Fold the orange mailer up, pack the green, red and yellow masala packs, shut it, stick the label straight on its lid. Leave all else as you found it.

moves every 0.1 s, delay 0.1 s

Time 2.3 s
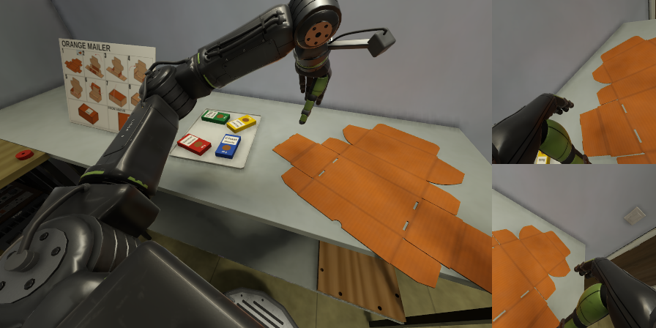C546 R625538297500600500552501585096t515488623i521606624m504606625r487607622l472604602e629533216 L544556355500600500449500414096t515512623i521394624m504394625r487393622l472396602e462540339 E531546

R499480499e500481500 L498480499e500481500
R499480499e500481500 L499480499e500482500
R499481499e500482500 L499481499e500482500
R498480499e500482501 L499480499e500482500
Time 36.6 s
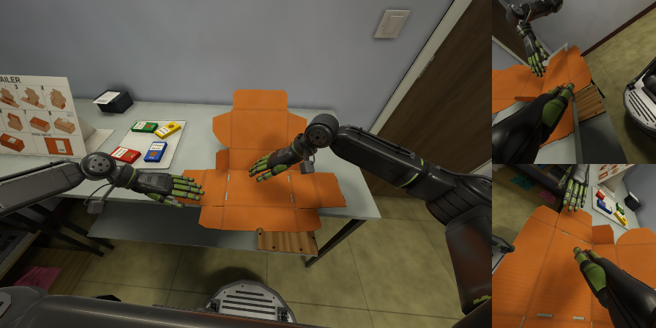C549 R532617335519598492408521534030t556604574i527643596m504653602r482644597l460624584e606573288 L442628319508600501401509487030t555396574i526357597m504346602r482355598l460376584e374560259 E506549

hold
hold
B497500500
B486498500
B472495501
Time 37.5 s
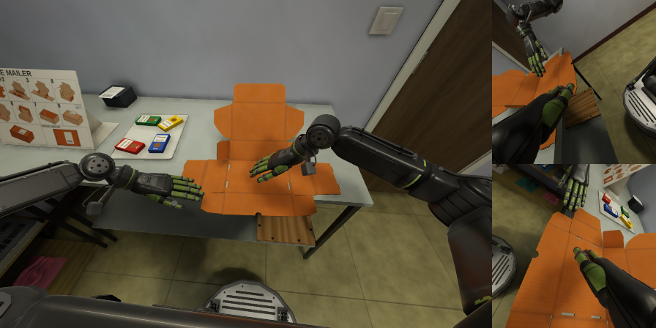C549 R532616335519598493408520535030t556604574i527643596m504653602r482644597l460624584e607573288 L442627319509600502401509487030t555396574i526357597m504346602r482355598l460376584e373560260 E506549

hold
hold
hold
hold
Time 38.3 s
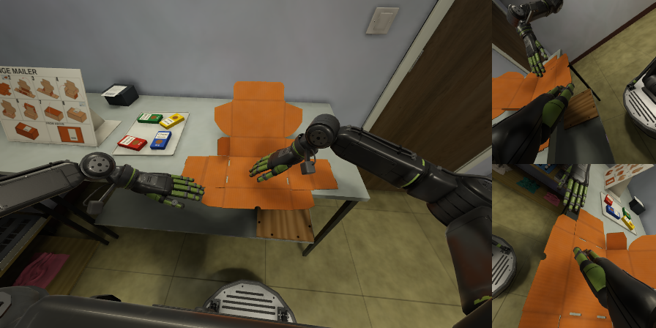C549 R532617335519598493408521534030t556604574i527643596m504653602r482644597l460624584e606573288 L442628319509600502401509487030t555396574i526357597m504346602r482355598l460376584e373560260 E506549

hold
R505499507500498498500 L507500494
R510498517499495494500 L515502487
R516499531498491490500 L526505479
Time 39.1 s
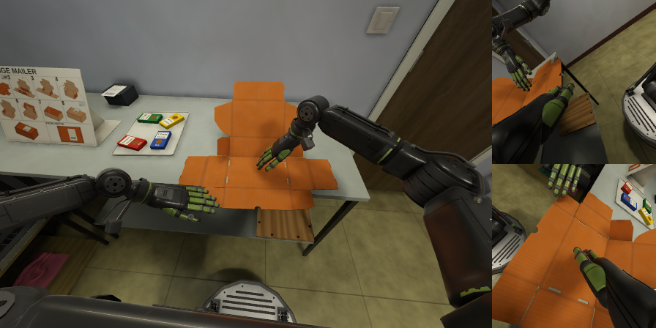C549 R541617352538592493410539517030t556604574i527643596m504653602r482644597l460624584e594567297 L457632308508600501401508488030t555396574i526357597m504346602r482355598l460376584e374563261 E506549

R505516508500497497500 L547513474500499499500
R503515502 L548518481500497499500
R502512499500500499500m499499501 L548521488500496500500
R501512498 L545520497500495500500
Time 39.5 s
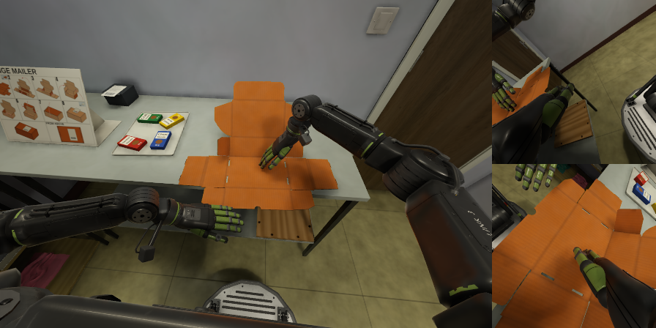C549 R544622359543590495411543511030t556604574i527643596m506655600r482644597l460624584e588568300 L477638298509600501401509486030t555396574i526357597m504346602r482355598l460376584e381575270 E506549

L540516504500494500500
R499509498m497497504 L530507511501494500500
Rm496496505 L520498514501495500500
L511488513500496499500e509501512
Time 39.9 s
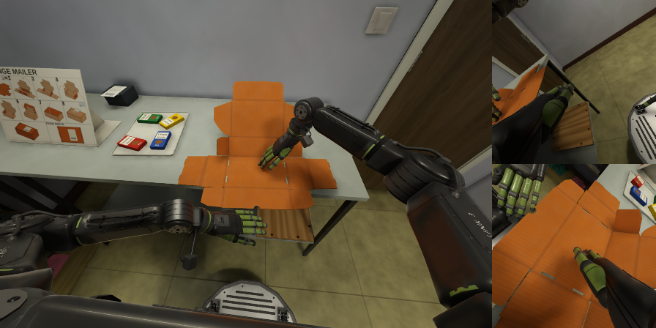C549 R543623359540591496409541512032t556604574i527643596m506657597r482644597l460624584e588569300 L495645299508600502403508477030t555396574i526357597m504346602r482355598l461376584e395593279 E506549

L506478510l499500500
Rm501494508 L502471511l497500500
Rm502493508 L500469514501501500500
Rm503491511 L499470521501502500500
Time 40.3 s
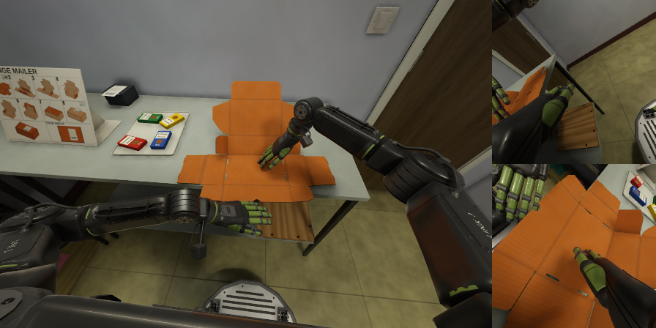C549 R543623359540591496409541513032t556604574i527643596m499658596r482644597l460624584e588569300 L498637303509600502404509475030t555396574i526357597m504346602r482355598l462377586e396590283 E506549

Ri500499501m504489513 L499473529500503500500l496499498
Rm506491511 L499480534500504500500l495499498
Ri500500501m507490512 L499487535500503500500
Rm508490512 L500493532500502500500l496499497
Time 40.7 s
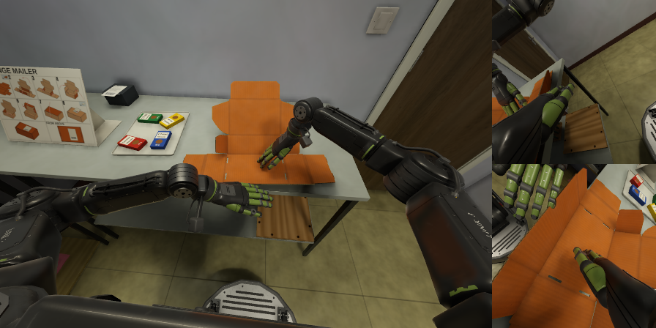C549 R543623359541591496410541513032t556604574i527643597m497658596r482644597l460624584e588569300 L497627315509600502402509480030t555396574i526357597m504346602r482355598l460378586e398583290 E506549

Rm509489513 L501498528l496498496
Rm510488513 L501502521l496499497
Ri500500499m511488514 L500503514l496500498
Rm511487514 L500501507
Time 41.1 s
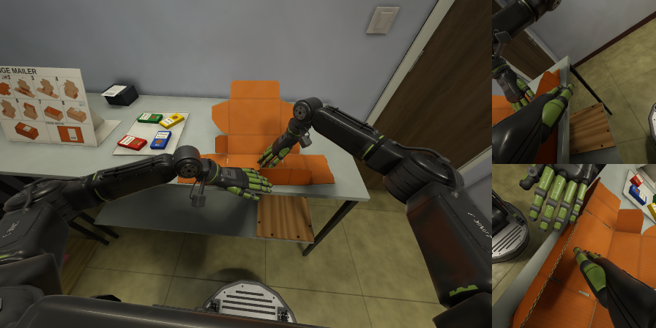C549 R543623359541591496410541513032t556604574i527644597m498657596r482644597l460624584e588569300 L497626325509600502402509482030t555396574i526357597m504346602r482355598l460377584e400583292 E506549

Ri500500499m512487514 L500499500l497501499
Rm513486515 L499497489
Rm513486515 L498496478499499501500l497500500
Rm514485516 L498498469499498501500
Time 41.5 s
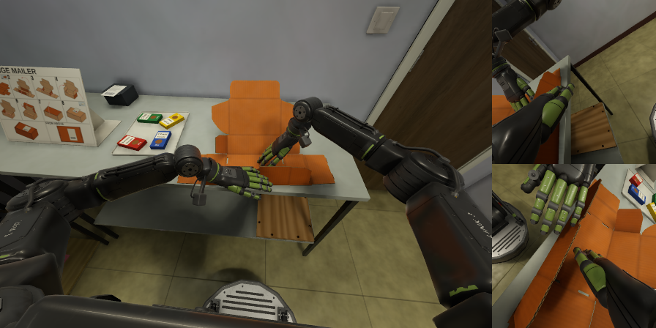C549 R543623359540591496410541514031t556604574i527643596m501657597r482644597l460624584e588569299 L497626323509600502402509482030t555396574i526357597m504346602r482355598l459377583e399583291 E506549

Rm513484516 L499501466500497500500l498500501
Rm512483517 L500503472
Rm510482517 L501503481499499500500l500500501
Rm508482516 L500501490
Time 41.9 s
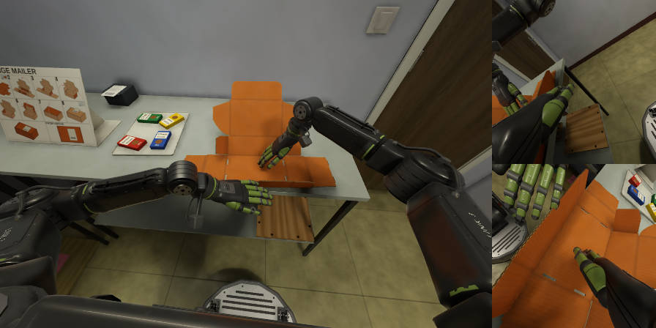C549 R543622359540591496410540514030t556604574i527643596m507655600r482644597l460624584e588569300 L497627311509600503403509479030t555396574i526357597m504346602r482355598l458377584e397584288 E506549

Rm507483516 L500500497l501501501
Rm506483516 Ll502501501
Rm505483515 Ll502501501
L500499499l502500501
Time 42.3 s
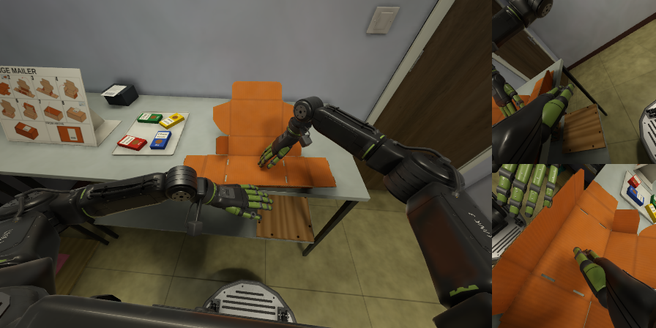C549 R542622359540592496409540514030t556604574i527643596m508654602r482644597l460624584e588569300 L497627309508600502403509479030t555396574i526357597m504346602r482355598l459378585e396585287 E506549

Rm504483515 L493499500
Rm504484514 L484500502500500501500l500501502
Rm503484514 L470500503500500502500l500499500
Rm503484514 L458501505500501503500l499499499
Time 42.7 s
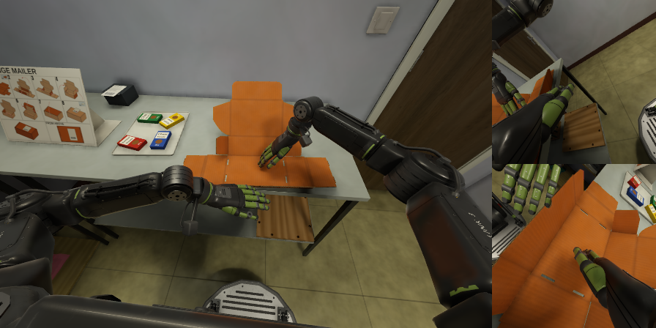C549 R542622359539592496409540514029t556604574i527643596m507653602r482644597l460624584e588569300 L493628309508600502403508479030t555396574i526357597m504346602r482355598l461378587e393583285 E506549

Rm503484514 L451501506499501504500
Rm503484514 L448501506499501504500l499501501
Rm503485514 L448501507499501504500l499500499
Rm502485514 L449501507499501504500l499499498
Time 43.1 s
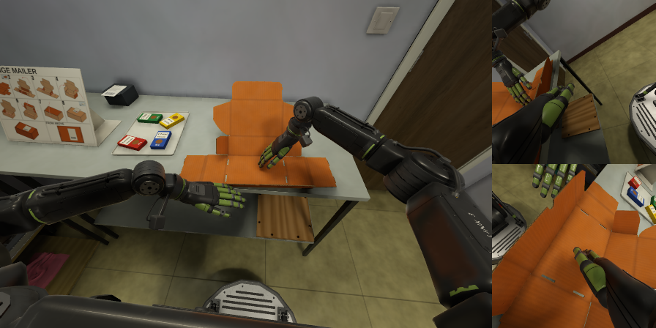C549 R542622359539592496409540513029t556604574i527643596m506653603r482644597l460624584e589569300 L472628312503600501402503480030t555396574i526357597m504346602r482355598l461378586e382573274 E506549

Rm502485513 L452499508499501504500l499499498
L458497511499501504500l499498498
L472491518l499499500
L486486525
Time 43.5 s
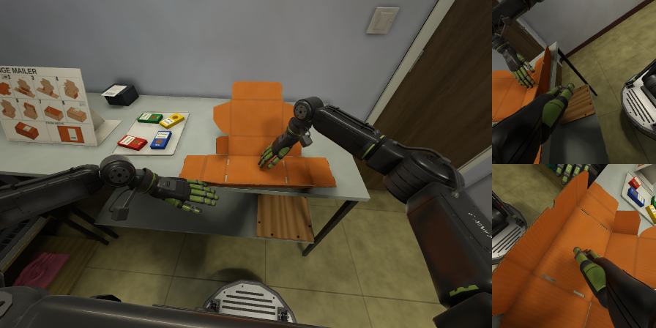C549 R543622359540592496409540513029t556604574i527643596m505653602r482644597l460624584e589569300 L449628317497600500402497482030t555396574i526357597m504346602r482355598l460376584e376563264 E506549

L500483530500500501500e508503519
L510482531
Rm502485514 L517484530r499499498
L522488526r498499498l501500500
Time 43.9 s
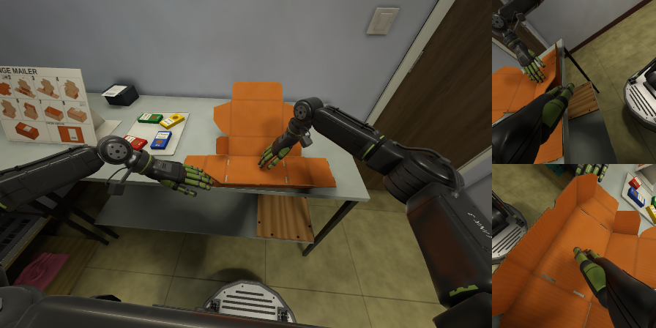C549 R543623359540592496409540513029t556604574i527643596m505653602r482644597l460624584e589569300 L450621329497600499402497482030t555396574i526357597m504346602r484356599l460377585e380567273 E506549

L526492520
L527496514
Rm502485514 L523499507m498498498l500501500
L516501503
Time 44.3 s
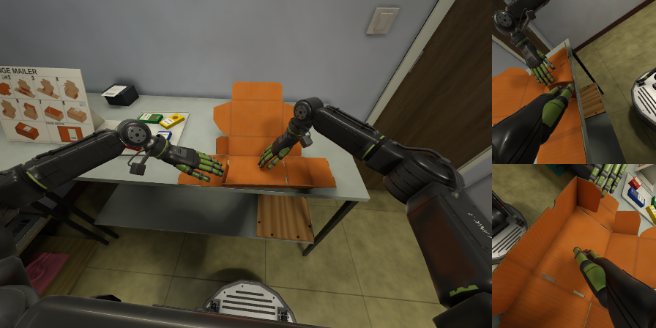C549 R543623359539592496409540512030t556604574i527643596m505653602r482644597l460624584e589569300 L459618337497600499402497482029t555396574i526357597m505348603r482355597l461378587e386570282 E506549

L506501500m500499500l500501500
L495500497m501500500l499497496
L481499493
R505508494 L469500488500499500500i501500500
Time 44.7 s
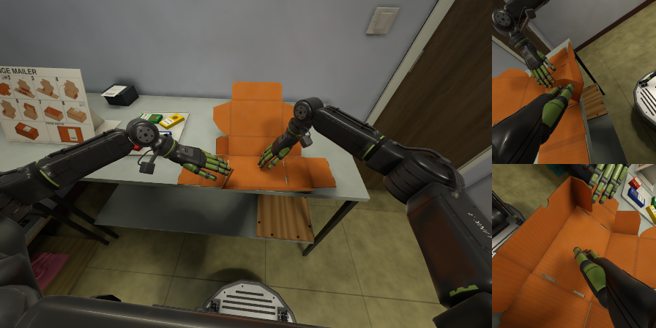C549 R542623359539592496409540512030t556604574i527643596m505653602r482644597l460624584e589569300 L461619338497600499402497482030t555396574i526357597m504346601r482355597l461381590e387570283 E506549

R504508489 L466504478500497499500
R505508484m502485514 L469508467501495497500
R505509477 L476512456502491496500
R504509472 L483515448502489495500
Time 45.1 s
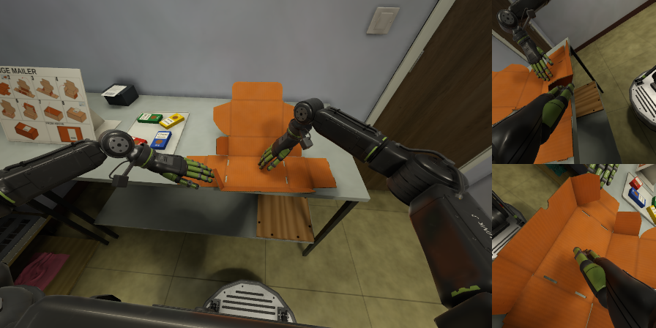C549 R543623356540592496409540513029t556604574i527643596m499653602r482644597l460624584e593570297 L446622326500600501403500476030t555396574i527357597m505346602r482355597l460379588e375562262 E506549

R504509471m507486514e510500495 L487515447501489494500
R503509474m511487513 L489514452501489494500
R503509480m512487513 L492511464501492496500
R503509486m513487512 L495507477501495498500
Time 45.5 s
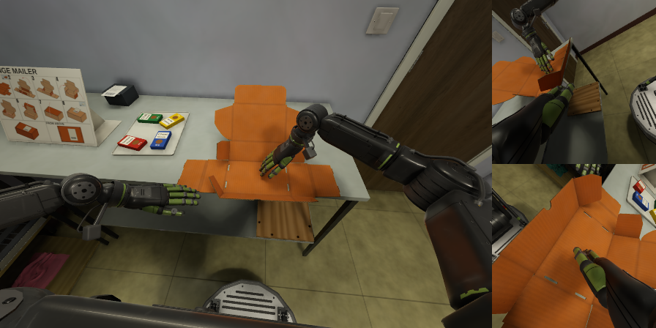C549 R543622348540592497409540514029t556604574i527643596m497652604r482644597l460624584e598570295 L441628307507600504408508462030t555396574i527357597m505346602r482355597l460379588e371549248 E506549

R503509491m513487512 L498504489500497499500
R503509493m511487512
Rm511487511
hold
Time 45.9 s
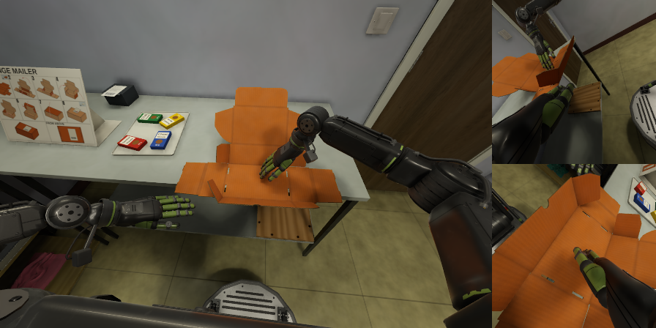C549 R542622346540592496409540514029t556604574i527643596m503651605r482644597l460624584e599570295 L440630301509599505410510457030t555396574i527357597m505346602r482355597l460379588e371544243 E506549

Rm510488511 L501500500
Rm510489510 L503508501500500499500
L504518502501498498500
Rm510492507 L505529505501497497500
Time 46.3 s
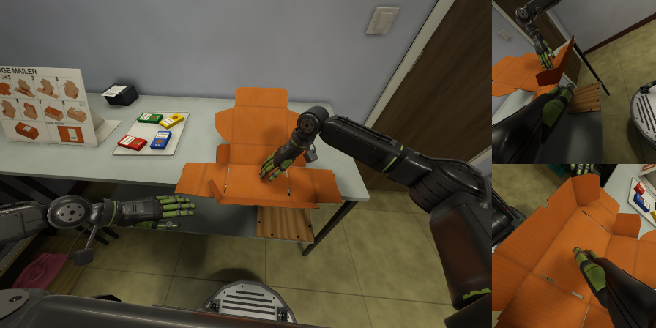C549 R542622346540592496409540514029t556604574i527643596m504651605r482644597l460624584e599570294 L440633301510599505411511457030t555396574i527357597m505346602r482355597l460379588e371547245 E506549

L507535509501496497500
L508529515501497498500
Rm509490509 L508517522501498499500l500501501
Rm509490508 L507505525l500498497
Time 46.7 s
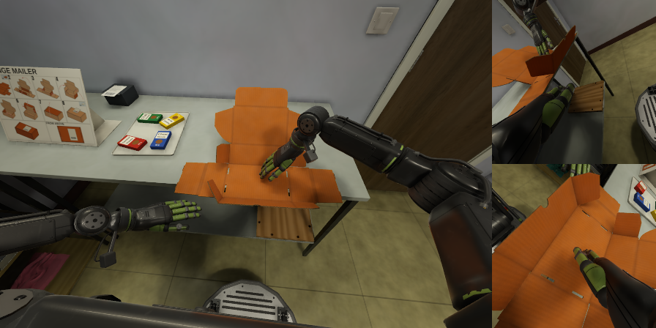C549 R543622346540592496409540514029t556604574i527643596m505652604r482644597l460624584e599570294 L443646307514599507413515453030t555396574i527357597m505346602r482355597l460379588e372559253 E506549

L506495524
Rm509491507 L504485518
L503477511500501501500r500500501
Rm507490509 L502468509500503502500
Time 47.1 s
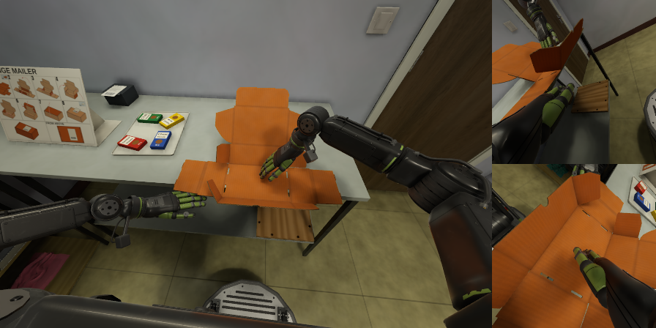C549 R543622345540592496409540514029t556604574i527643596m506652603r482644597l460624584e599570294 L445643316514599507413515453030t555396574i527357597m505346602r483355597l461379588e373561256 E506549

Rm506489509 L502465509499505503500
Rm506489510 L507465513499508502500m499499499
L512468518499510502500r500499499e505504518
Rm506490509 L518474521500512501500m499499498r500500499
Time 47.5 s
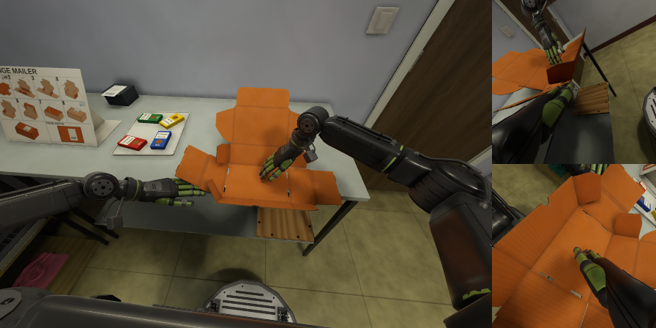C549 R543622345540592496409540514029t556604574i527643596m506652603r482644597l460624584e599570294 L447629321511599504409511461028t555396574i529358598m505347603r482355598l461379588e373560259 E506549

Rm505490510 L522478524500512500500i497498498
L525485520500510500500i498497497
L526490516500508500500m500497497
Rm504491510 L525495511500506501500i499498498m500496496
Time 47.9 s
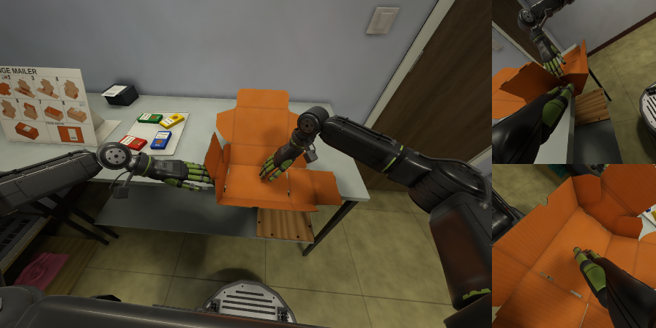C549 R543622345540592496409540514029t556604574i527643596m506652603r482644597l460624584e599570294 L455621330510599502403510477028t555396574i526357597m504350605r482355597l461379588e379566272 E506549

Rm504491509 L524498508500504502500i501500500m500495495
Rm504493508 L520500505500503501500
L517502503500502501500i501501501
Rm504493507 L513502502m499494493
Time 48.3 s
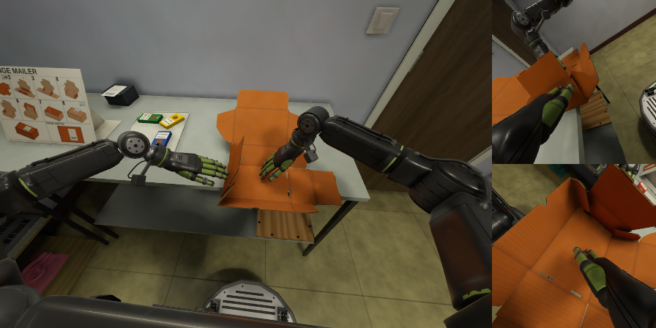C549 R543622345540592496409540514029t556604574i527643596m505652604r482644597l460624584e599570294 L463621333508600502402508482028t555396574i527356597m505350605r482355597l461379588e384569279 E506549

Lm499494493
Rm504493506 L504501499m500495494
Rm504492507 Lm500496495l500501501
Rm504493507 L499500497l499498497
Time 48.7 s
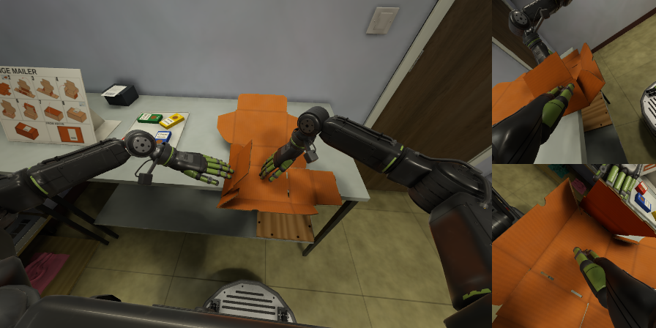C549 R543622345540592496409540513029t556604574i527643596m505653603r482644597l460624584e599570294 L466621334508600502402508482030t555396574i527357597m503345601r482355597l461379588e384570280 E506549

L494500496500500500500m501498497
Rm503493507 L484500492500498499500
Rm503493507 L475501488500496499500m503500500
L470505483500493499500m503500501
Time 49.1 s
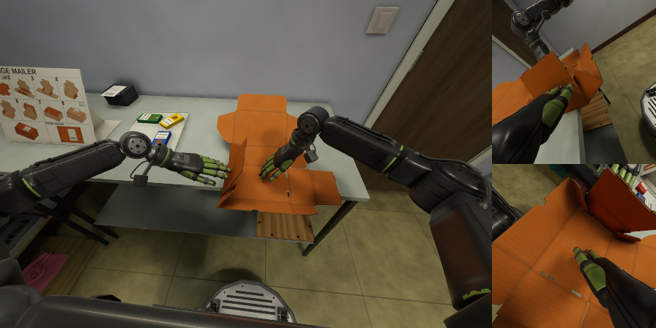C549 R542623345540592496409540513030t556604574i527643596m505653602r482644597l460624584e599570294 L460620332509600502403510480032t555396574i527357597m502341595r482355597l460379588e380567273 E506549

L468509478500491500500m504502503
L469509471499492501500m505504506
L471506465498494503500m505507510
L474500460498497505500m505507510
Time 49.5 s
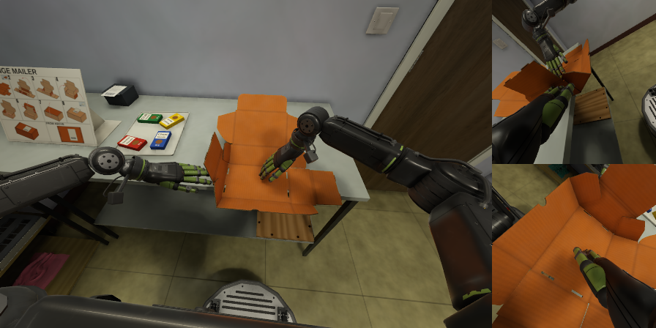C549 R543623345540592496409540513030t556604574i527643596m504653602r482644597l460624584e599570294 L447623322511599504406511467034t555396574i527357597m503339591r482355597l460379588e373558257 E506549

Rm503494507 L478495458498500506500m504508510
L485493467m499504505
L490494478498501503500m498502502
L495496490m498500500
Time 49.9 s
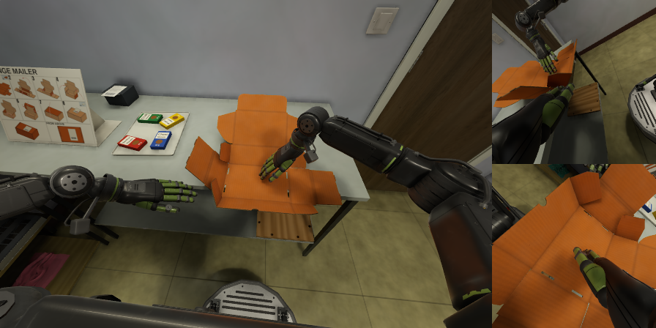C549 R543623345540591496409540513030t556604574i527643596m504653602r482644597l460624584e599570295 L439621308505600502406506466029t555396574i527357597m507347602r482355597l460379588e370548246 E506549

hold
Rm504494507 L501500500500500500500
hold
Rm504495506 Ll500501501
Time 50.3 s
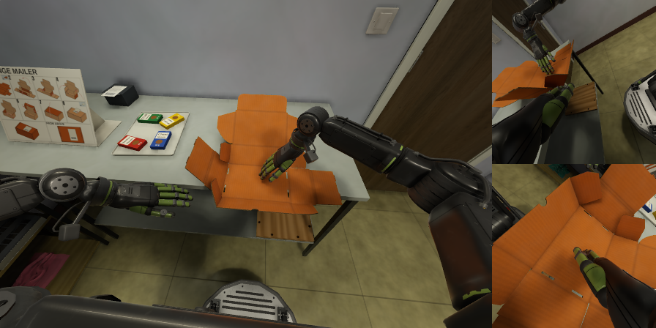C549 R543623345540591496409540513030t556604574i527643596m504654602r482644597l460624584e599570294 L438621305504600501406504466029t555396574i527357597m505347602r482355597l460379588e370546244 E506549

Rm505494507 L500498501l500498497
R501507496m505494506 L500491502500503500500
R500504496 L501483505500507500500
R500500496 L502470509500512500500
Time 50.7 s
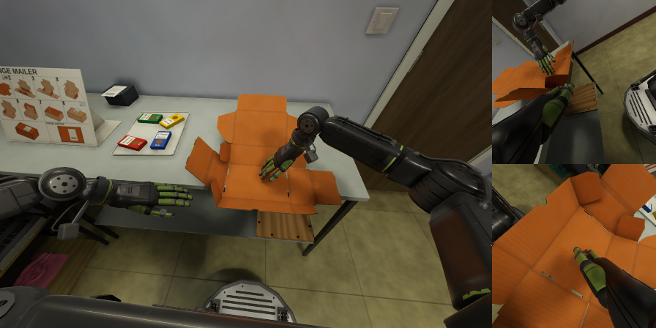C549 R543622345540591496409540513030t556604574i527643596m504653602r482644597l460624584e599570295 L437619306504600501405504468029t555396574i527357597m505347602r482355597l461380589e370546244 E506549

R499496496m505495505 L504460512500516501500
R499492497m504495504 L511459515500516504500
R500489497 L519464519499513507500
R504487498500500499500m500500499 L531473523499508511500e517526561
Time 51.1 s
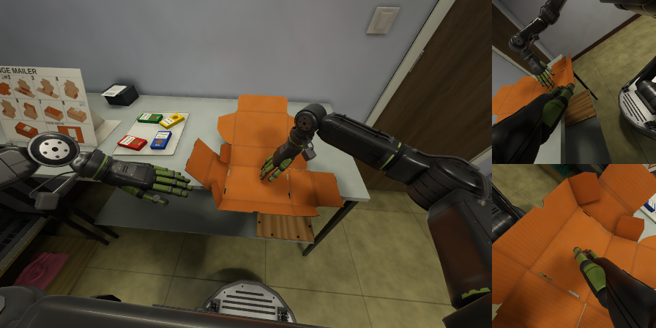C549 R542620344543590494411544512028t556604574i527643596m508649606r482644597l460624584e598568295 L440604311502600501401502489029t555396574i527357597m505347602r482355597l461379588e371551251 E506549

R511485498501500502500m497505496 L540481526499505515500
R525484496501501505500m496505496 L545485527500503517500
R537484495501503508500m497504496 L548488527500502516500
R544484493501503510500 L547493526500502515500
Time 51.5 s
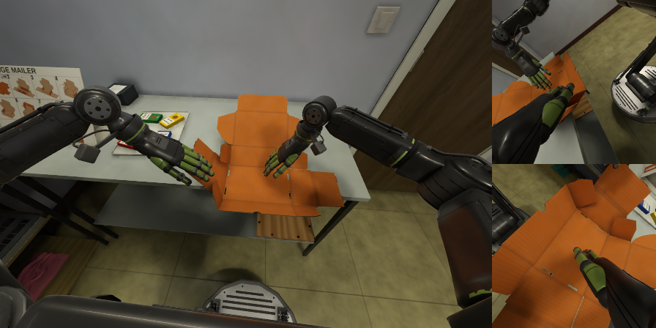C549 R549613343539592495409540513029t556604574i527643596m505652604r482644597l460624584e606566290 L457594324479598499402479498029t555396574i527357597m505347602r482355597l461379588e389561288 E506549

R547484493502503510500 L543500525501502514500
R548487494502503510500e530495471 L535513524501501510500
R547491496501504509500 L529525523501501507500
R546501500501504508500 L524534522500501505500
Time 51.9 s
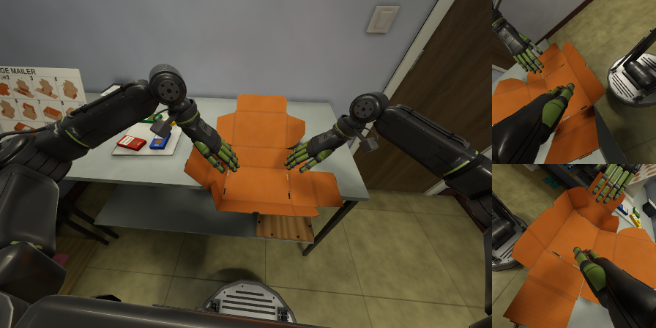C549 R569608341524597496405524518030t556604574i527643596m505654602r482644597l460624584e619565276 L472597336461592500408461500029t555396574i527357597m505347602r482355597l461379588e408562305 E506549

R545511504501504507500 L521538521500501503500
R543517508501504505500 L517537519501500502500
R538519513501504504500 L514533516501500502500
R527522522501504504500 L509529509l500501501
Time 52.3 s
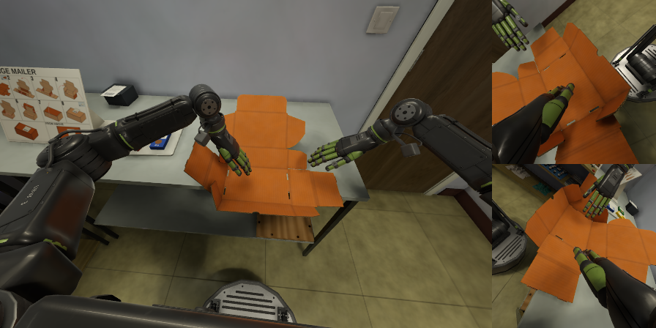C549 R588613344514599496404514525030t556604574i527643596m505654602r482644597l460624584e623568271 L481613345455589499411455500029t555396574i527357597m505347602r482355597l461379588e419568310 E506549

R516523530502504504500 L504524504l499498497e505507500
R507523535502504503500 L500518501
R503521536501504502500 L498511500
R500516528501503501500 L498508498
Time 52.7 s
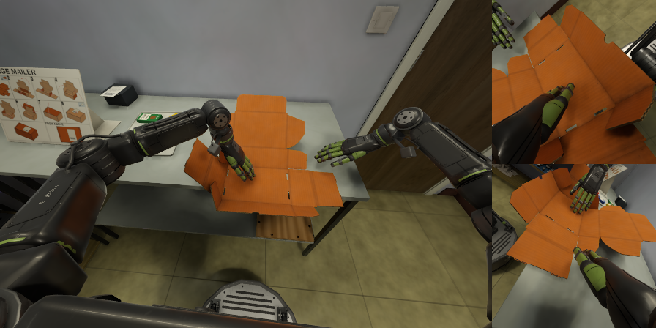C549 R595623355508600497405508530030t556604574i527643596m505654602r482644597l460624584e616571278 L483621347455589500411455500030t555396574i527357597m506347602r482355597l461380589e421570310 E506549

R499511519 L499507498m498501501
R500505510 Lm497501502
hold
R500499499500501500500 Lm497502503
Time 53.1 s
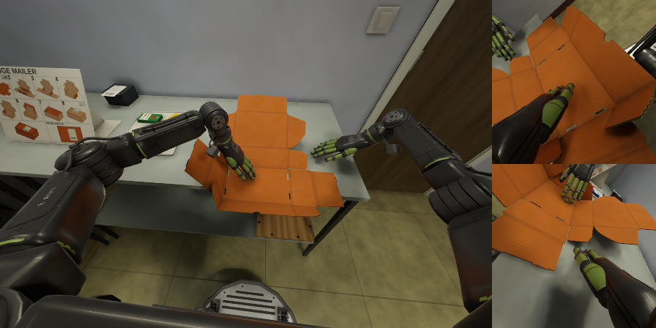C549 R595628365506600498406507533030t556604574i527643596m505654602r482644597l460624584e606572288 L484622348458591501409458500030t555396574i527357597m506345600r482355597l460379588e420571309 E506549

hold
R500499500500500500500 Lm497502502
Lm497502502
Lm497503503
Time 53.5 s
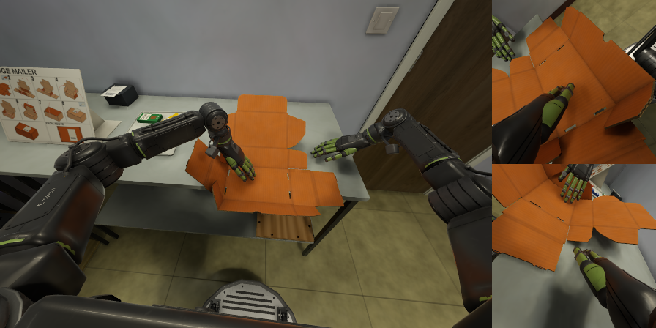C549 R595628365506600497406507533030t556604574i527643596m505654602r482644597l460624584e606572288 L484622348458591501409458500030t555396574i527357597m505345601r482355597l460379588e420571310 E506549

R499499499
Lm496503504
R496501499 Ll500498497
R488503501501500501500 Lm496503504
R480504502501499501500
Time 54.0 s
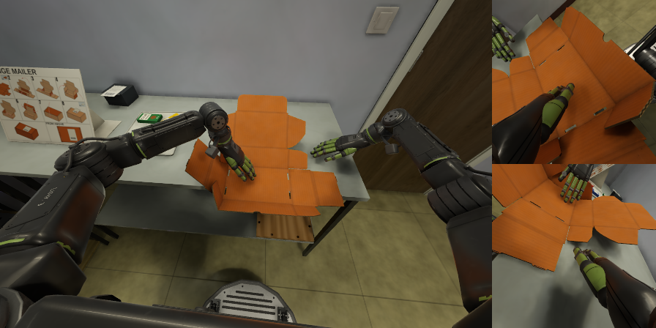C549 R594629365506600498406507533030t556604574i527643596m505654602r482644597l460624584e606573288 L484622348458591501409458501030t555396574i527357597m505346601r482355597l461379588e420571310 E506549

R473502501e499502500 Lm497502503
R473495495500499499500 L498505499
R479484486500500498500i500499501 Lm497502502
R482478479499500498500 Lm496503503
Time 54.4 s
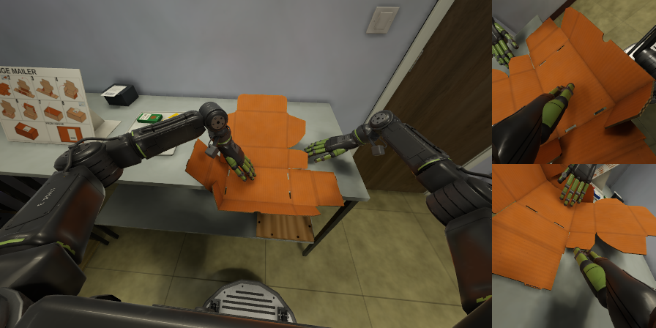C549 R585629365506600498406507532029t556604574i526642597m505654602r482644597l460624584e607573287 L484622348459591501409459501030t555396574i527357597m505345601r482355597l461379588e420571309 E506549

R482477475
R478479476i501500500
R473482480 Lm496504504
R471487486
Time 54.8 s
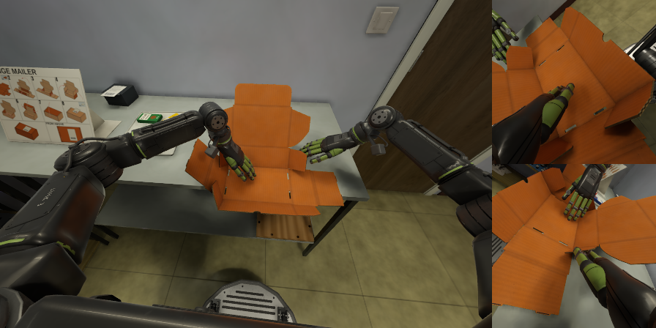C549 R575619354508600497406509532029t556604574i526641599m505654602r482644597l460624584e616571279 L484622348458591501409458501030t555396574i527357597m504346601r482355597l461379588e420571310 E506549

R473492492500499500500
R477497495500499500500i500502498 Lm497504504
R484500498 Lm497504504
R497501500m502504496
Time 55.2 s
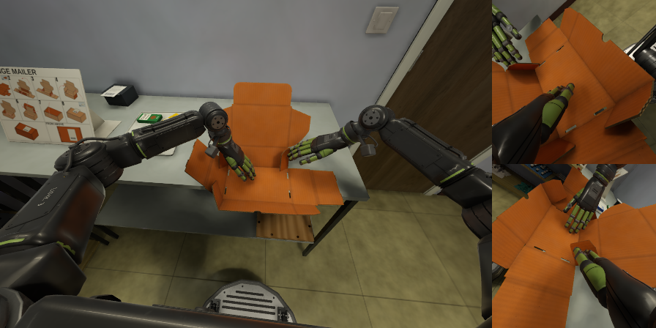C549 R565616351508600498406509532028t556604574i527642598m503651604r482644597l460624584e616571279 L484622348458591501409458501030t555396574i527357597m504346601r482355597l461379588e420571310 E506549

R511501501m502503497 Lm498505505
R525501500 Lm498505506
R535502496e511495489
R536501485500499501500m500500499
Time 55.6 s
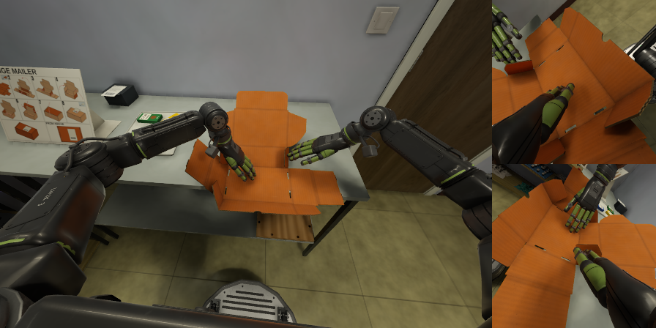C549 R571617351508600498406509532031t556604574i527643597m506655600r482644597l460624584e618571277 L484622348458591501409458501030t555396574i527357597m504346601r482355597l461379588e420571310 E506549

R531500471501498501500m499499500
R525500459501497501500m499499501 Lm498505506
R521499453500497502500
R518499451500497502500m499499501 Lm498505506
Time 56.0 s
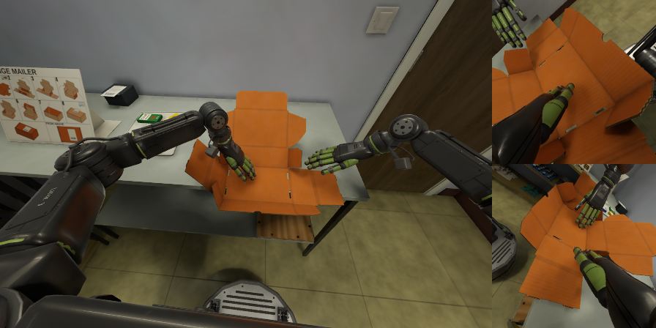C549 R584618337506600499404506529030t556604574i527643597m505654601r482644597l460624584e629569260 L484622348459591501409459501030t555396574i527357597m504346602r482355597l461379588e420571310 E506549

R515501451500497502500 Ll500501501
R511503451500498502500 Lm498505505l499498497
R504507450500499502500 Lm498504504
R498510450500499502500
